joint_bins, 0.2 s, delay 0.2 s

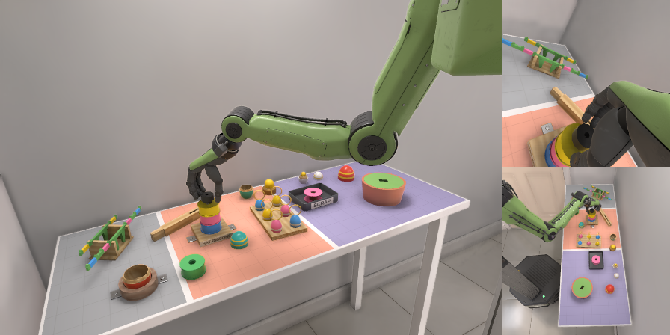R joints 14 7 86 -64 12, 571 -225 118, 0 0 -100, 98 -20 0, 48, tips 15 15 124, 21 78 126, 4 78 125, -12 79 122. Torso joints 825. Base. Camera 236 452 498, 27 -88 -38, -96 -27 -6

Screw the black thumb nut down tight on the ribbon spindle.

139 123 112 133 120 127 128 128 128 128 128 128 128 128 128 128 128 128 128 128 128 128
